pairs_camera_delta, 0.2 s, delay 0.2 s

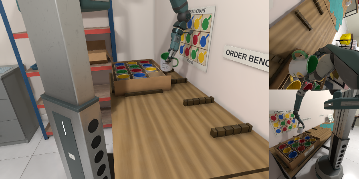R 209 -204 994, -31 57 76, -18 75 -64, 73, tips 15 3 125, 21 89 125, 4 91 125. Base. Camera 442, -5 -91 -41

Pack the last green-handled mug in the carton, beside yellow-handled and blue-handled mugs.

position x=-37 y=-5 z=+14 rotation rx=-10.7 ry=+8.9 rz=+7.7 grip=-14 thumb thumb_x=+2 thumb_y=+41 thumb_z=-6 index index_x=-1 index_y=-27 index_z=-3 middle middle_x=+1 middle_y=-14 middle_z=-2
